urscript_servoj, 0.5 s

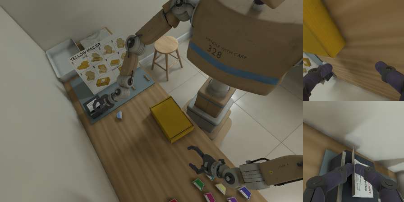R joints 49 40 -80 59 5 -54 145, 586 -525 121, 65 -58 -49, -18 -74 64, 0, tips 0 -7 146, 0 7 146. L joints 75 26 -114 67 -20 27 15, 461 93 112, 4 -70 -71, 62 58 -53, 69, tips 0 43 146, 0 -42 146. Torso joints 620. Base. Camera 618 88 950, -30 -38 -88, -64 76 -11
servoj([0.8567, 0.7013, -1.4039, 1.0371, 0.0833, -0.9477, 2.5340]) # right
rq_move(255) # right
set_thumb([0.000, -0.007, 0.146]) # right
set_index([0.000, 0.007, 0.146]) # right
servoj([1.3015, 0.4539, -1.9912, 1.1708, -0.3553, 0.4744, 0.2594]) # left
rq_move(115) # left
set_thumb([0.000, 0.043, 0.146]) # left
set_index([0.000, -0.042, 0.146]) # left
set_torso([0.620])
set_base([0.000, 0.000, 0.0000])

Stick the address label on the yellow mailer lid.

servoj([0.8635, 0.8039, -1.3348, 1.1722, 0.0234, -0.9827, 2.5127]) # right
set_thumb([0.000, -0.001, 0.143]) # right
set_index([0.000, -0.003, 0.142]) # right
set_base([0.000, 0.000, 0.0002])
